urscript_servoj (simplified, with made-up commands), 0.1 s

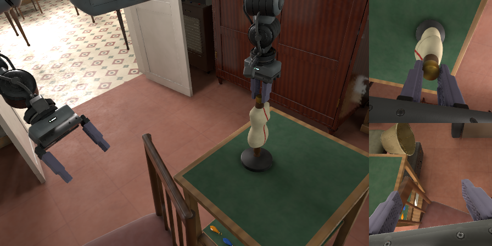R joints 16 68 -24 118 -43 -23 -99, 531 -304 390, 67 30 -68, 41 -91 0, 94. L joints 100 36 -126 99 -59 3 -104, 481 234 295, 0 0 -100, -97 -24 0, 26. Torso joints 632. Base. Camera 1032 -280 820, -71 31 -63, 49 86 -12
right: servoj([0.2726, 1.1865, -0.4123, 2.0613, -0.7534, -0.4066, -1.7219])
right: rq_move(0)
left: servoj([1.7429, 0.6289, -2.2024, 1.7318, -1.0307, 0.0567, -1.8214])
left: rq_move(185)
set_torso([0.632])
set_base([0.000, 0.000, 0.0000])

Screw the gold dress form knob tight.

right: servoj([0.2740, 1.1874, -0.4114, 2.0616, -0.7559, -0.4058, -1.7198])
left: servoj([1.7499, 0.6231, -2.2139, 1.7322, -1.0177, 0.0599, -2.2692])
left: rq_move(220)
set_torso([0.631])
set_base([0.000, 0.000, -0.0001])
